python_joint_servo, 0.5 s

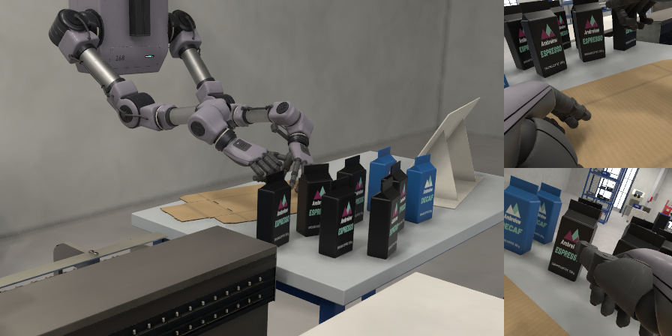R joints 44 -9 57 14 -50 -2, 755 -104 888, 20 35 -92, 96 9 25, 0, tips 64 95 80, 23 66 96, 5 68 102, -13 64 97, -31 57 84. L joints 37 -3 63 38 -68 -17, 663 96 825, -9 -49 -87, -92 37 -11, 91, tips 10 1 126, 26 -104 125, 5 -107 125, -16 -105 122, -40 -102 103. Torso joints 426. Base. Camera 1880 -1417 1354, -65 72 -24, 74 67 3
right.servo_j([0.771, -0.159, 0.990, 0.236, -0.879, -0.031])
right.gripper.move(0.000)
right.move_thumb(0.064, 0.095, 0.080)
right.move_index(0.023, 0.066, 0.096)
right.move_middle(0.005, 0.068, 0.102)
right.move_ring(-0.013, 0.064, 0.097)
right.move_little(-0.031, 0.057, 0.084)
left.servo_j([0.643, -0.057, 1.097, 0.660, -1.179, -0.296])
left.gripper.move(0.091)
left.move_thumb(0.010, 0.001, 0.126)
left.move_index(0.026, -0.104, 0.125)
left.move_middle(0.005, -0.107, 0.125)
left.move_ring(-0.016, -0.105, 0.122)
left.move_little(-0.040, -0.102, 0.103)
torso.move(0.426)
base.move(0.000, 0.000, 0.000)

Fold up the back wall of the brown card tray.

right.servo_j([0.765, -0.160, 1.001, 0.233, -0.884, -0.030])
right.move_thumb(0.057, 0.099, 0.078)
right.move_index(0.023, 0.061, 0.091)
right.move_middle(0.005, 0.063, 0.097)
right.move_ring(-0.013, 0.058, 0.092)
right.move_little(-0.031, 0.054, 0.081)
left.servo_j([0.457, -0.080, 1.362, 0.600, -1.201, -0.200])
left.gripper.move(0.096)
left.move_thumb(0.012, 0.015, 0.122)
left.move_index(0.026, -0.106, 0.125)
left.move_middle(0.005, -0.107, 0.126)
left.move_ring(-0.016, -0.106, 0.122)
left.move_little(-0.040, -0.101, 0.103)
